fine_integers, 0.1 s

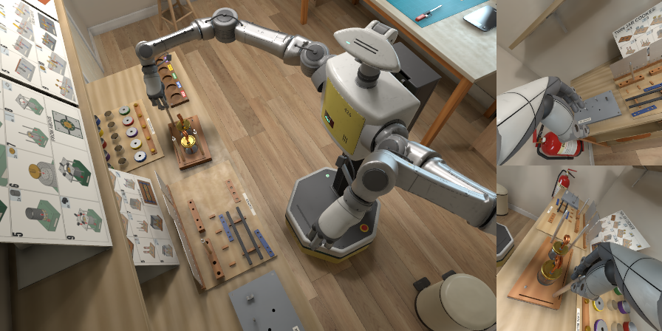R 672 -508 1032, -1 -1 -100, 31 95 -1, 4, tips 17 40 134, 27 60 136, 7 60 135, -11 43 68. L 427 360 1254, 0 0 -100, -96 -27 0, 35, tips 14 -25 134, 26 -77 136, 7 -77 135, -11 -43 71. Base. Camera 659 555 2061, -15 -50 -85, -90 42 -8
67243,-50812,103157,-4849,-30969,170,371,1678,3992,13433,2652,5972,13577,691,5995,13497,-1063,4348,6846,42729,36047,125440,24967,-19031,54,3545,1436,-2512,13435,2580,-7680,13566,733,-7673,13517,-1066,-4342,7119,0,0,0

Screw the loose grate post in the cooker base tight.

67114,-50831,103233,-12279,-28876,78,0,1823,5113,13096,2429,5295,13327,636,5663,13319,-1063,4348,6553,42560,35963,125530,24977,-19037,64,3511,1384,-2514,13431,2578,-7594,13564,732,-7675,13514,-1064,-4341,7128,7,4,14
